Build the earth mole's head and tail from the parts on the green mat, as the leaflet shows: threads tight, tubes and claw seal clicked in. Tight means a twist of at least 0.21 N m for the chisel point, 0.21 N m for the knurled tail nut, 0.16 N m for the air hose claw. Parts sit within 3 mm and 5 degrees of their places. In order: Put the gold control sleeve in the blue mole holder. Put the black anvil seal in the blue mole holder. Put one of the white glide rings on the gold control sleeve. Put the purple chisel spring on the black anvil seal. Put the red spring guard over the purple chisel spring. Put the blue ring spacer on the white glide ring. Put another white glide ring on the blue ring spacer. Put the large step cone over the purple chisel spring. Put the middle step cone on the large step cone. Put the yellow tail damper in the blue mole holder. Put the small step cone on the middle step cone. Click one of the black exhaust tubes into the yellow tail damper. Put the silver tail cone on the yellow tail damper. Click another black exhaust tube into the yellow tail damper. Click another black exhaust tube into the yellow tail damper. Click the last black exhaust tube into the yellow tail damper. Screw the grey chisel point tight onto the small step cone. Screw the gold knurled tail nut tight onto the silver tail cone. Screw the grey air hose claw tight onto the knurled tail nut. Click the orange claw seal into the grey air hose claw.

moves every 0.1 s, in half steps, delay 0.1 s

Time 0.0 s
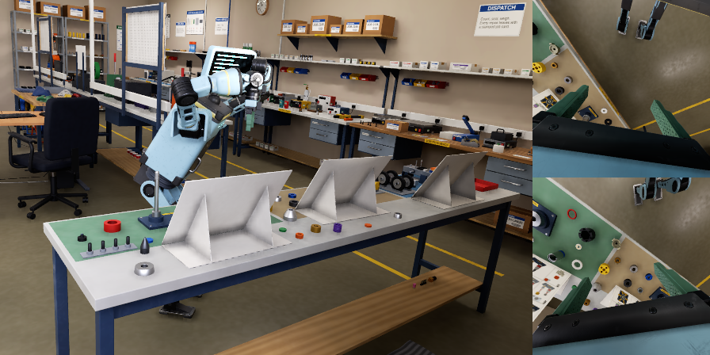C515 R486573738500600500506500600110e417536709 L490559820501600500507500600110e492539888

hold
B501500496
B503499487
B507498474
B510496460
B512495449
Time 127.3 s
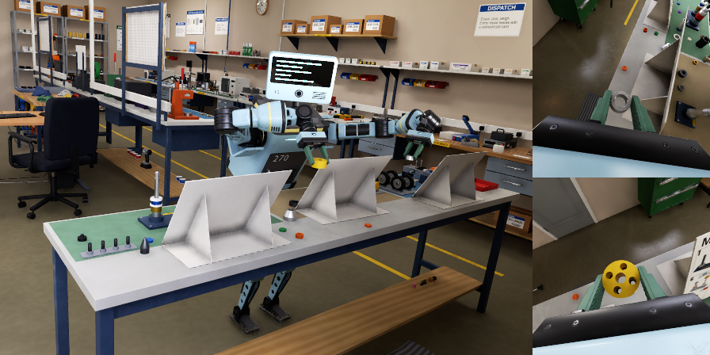C515 R558588652532573440411500454057e464559686 L662583722454573450426500567034e658567817

L403472520
L394492523
L391498522
L390502520
L390502520e501486522
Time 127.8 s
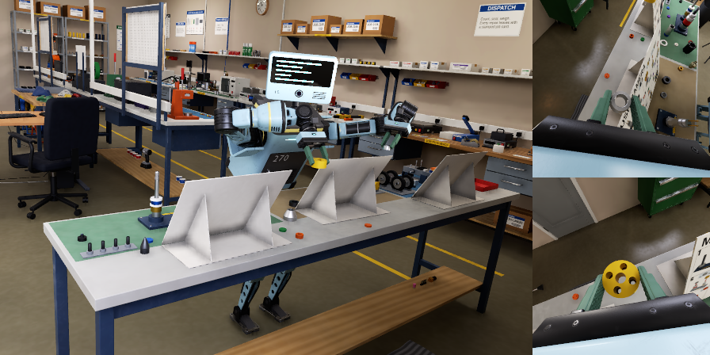C515 R558588652532573440411500454057e464559686 L633579728455573449426500567034e660566827

L393508521e500486516
L395518522
L399538520
L409554517
L421574514
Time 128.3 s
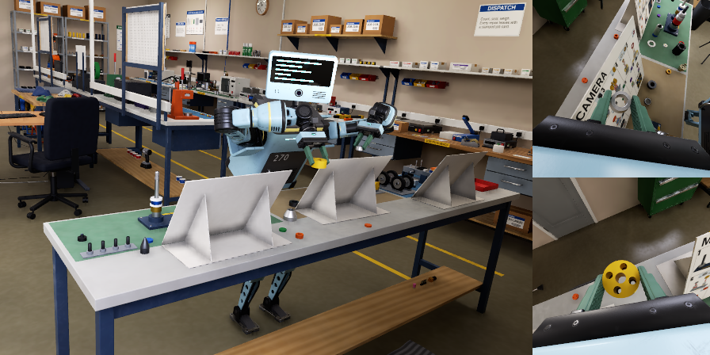C515 R557588652532573440411500454057e464559686 L608585733454573449426501567034e660564830

L430584514502500499500
L438590512e500514484
L444590511e502520483
L457576508e499518482
L469556506
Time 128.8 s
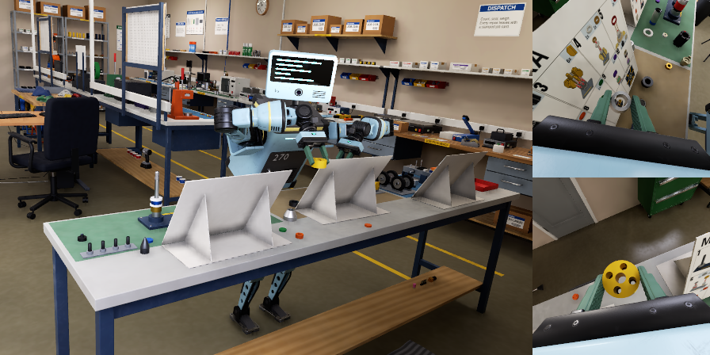C515 R557588652532573440411500454057e464558686 L590608736454573450426500567034e661569826

L484528504
hold
hold
hold
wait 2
R501492502e502506495 L500494500e502514499
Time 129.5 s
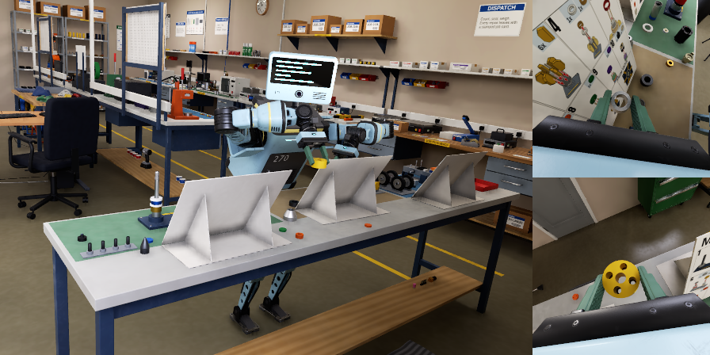C515 R557588652532573440411500454057e464560686 L587613737454573450426500567034e661571824

R499476503e508520489 L498478501e503534496
R500460500499500498500e511522487 L500462500e500538496
R497452499e516516491 L498454501498500501500e494530494
R498444501e518506495 L498446501497500499500e490520494
R500454500e520504498 L498452501e486516492
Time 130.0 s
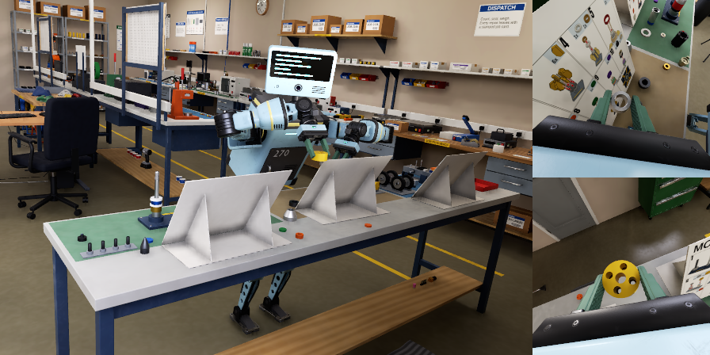C515 R557578652532573440412501453057e467563684 L587604737455573449426501567034e660578822

R501468497e517502502 L500466500e484514495
R502494499501500502500e514516501 L499490498503500501500e484526495
R502506499e512520500 L499502498e488530495
Re506514499 L500506500501500502500
hold
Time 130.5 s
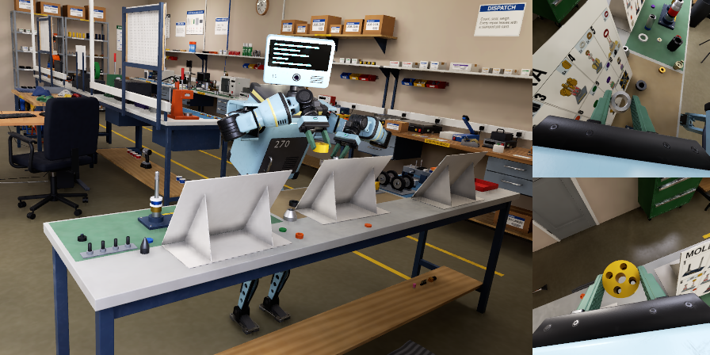C515 R557574652532573440412500453057e470566684 L587599737455573449426500567034e656583821

hold
hold
B500499500
B499497500
R499498498 B497495500
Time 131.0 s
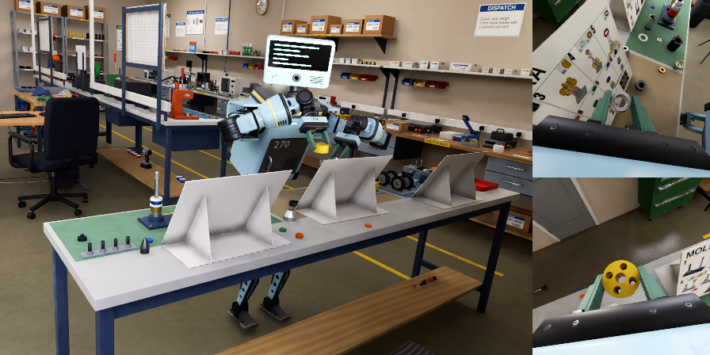C515 R558574652532573440412500453057e470566684 L587599737454573449426500567034e656584821

B495493500
B494490500
L498498501 B493487500
B491484500
B490482499
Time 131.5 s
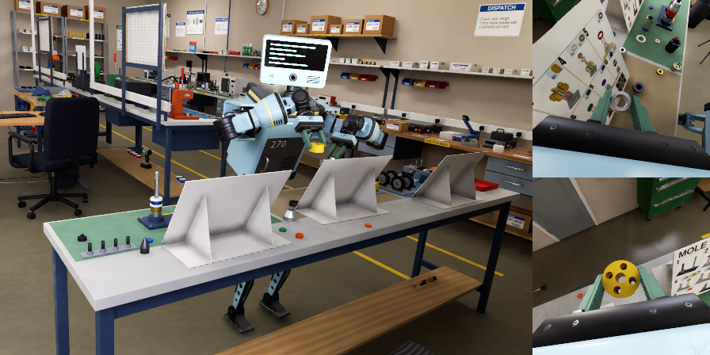C515 R552573651532573440412500453057e465566683 L582599736454573449426500567034e651584821

B489481499
B487479500
B486476500
B486474499
R497500499 B484472499
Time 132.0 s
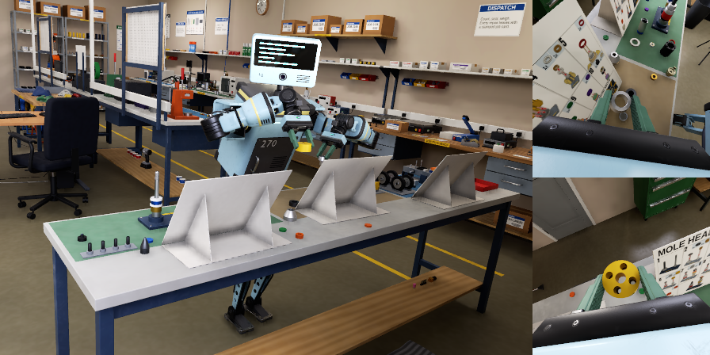C515 R539573649532573440411500453057e452566681 L569599734454573449426500567034e638584819

B483471500
B482469500
B482467499
B480466499
B479464499
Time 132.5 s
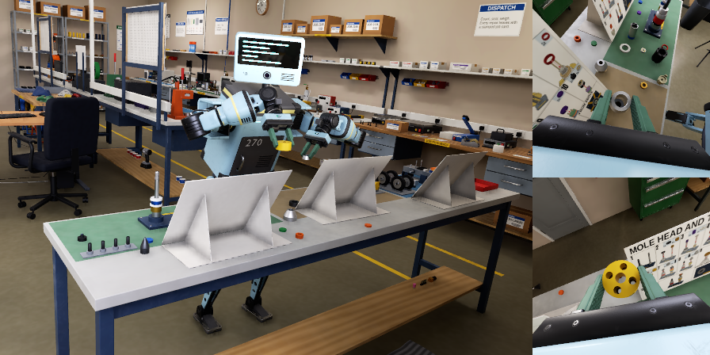C515 R518573646532573440411500454057e428566678 L548599731454573449426500567034e615584815

B479464499
B479463500
B479462500
B478461499
B477461499
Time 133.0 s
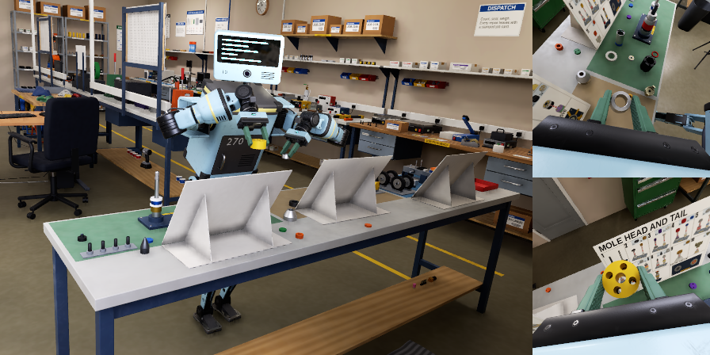C515 R497573643532573440411500454057e410566676 L526599728454573449426500567034e597584812

B477461499
B477460499
B478460499
B478460500
B477461500
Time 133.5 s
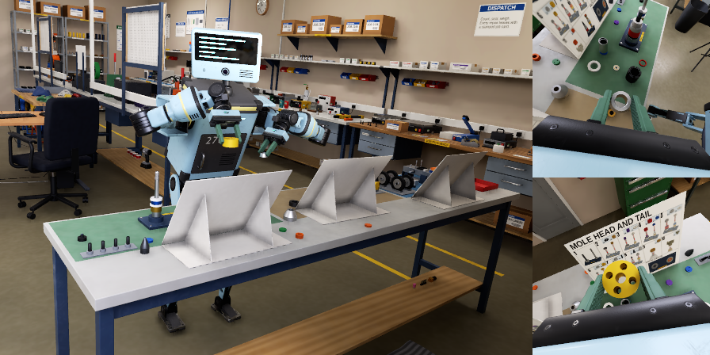C515 R471573640531573439411500454057e384566673 L501599725454573450426500568034e572584808

B477462499
B478462499
B479462499
B480463499
B480465499
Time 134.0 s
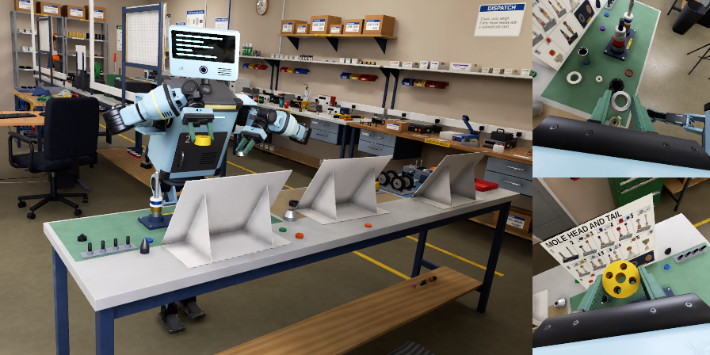C515 R444573636531573439411500455057e355566669 L474599721454573450427500568034e543584804

B480466500
B481468500
B482469500
B483470499
B485472499
